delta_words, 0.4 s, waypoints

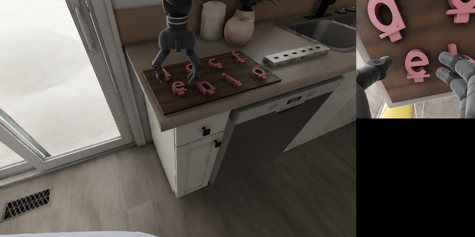R -3 352 525, 0 100 0, 100 0 7, 78, tips 0 -51 177, 15 49 178, -15 49 178. Base. Head 22 47. Camera 403, 0 73 68, 100 0 0

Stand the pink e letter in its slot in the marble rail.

R down 8 near 1 tipaway 0 close 32t500518500i500482500m500482500 B500501499
